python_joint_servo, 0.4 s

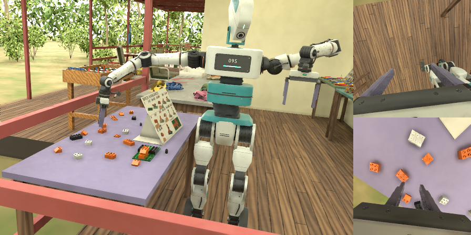R joints 61 84 -92 56 -77 57 -152, 328 -734 72, 7 -10 -99, 85 53 0, 51. L joints -3 113 12 125 114 -83 36, 328 362 326, 0 0 -100, 0 -100 0, 128. Torso joints 400. Base. Camera 1929 80 618, -94 -20 -26, -23 97 7
right.servo_j([1.061, 1.472, -1.606, 0.978, -1.350, 0.989, -2.657])
right.gripper.move(0.051)
left.servo_j([-0.053, 1.979, 0.204, 2.174, 1.987, -1.454, 0.633])
left.gripper.move(0.128)
torso.move(0.400)
base.move(0.000, 0.000, 0.000)

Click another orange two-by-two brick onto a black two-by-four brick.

right.servo_j([1.061, 1.474, -1.606, 0.980, -1.356, 0.992, -2.645])
left.servo_j([-0.066, 1.986, 0.212, 2.168, 1.992, -1.450, 0.630])
base.move(0.001, 0.000, -0.124)
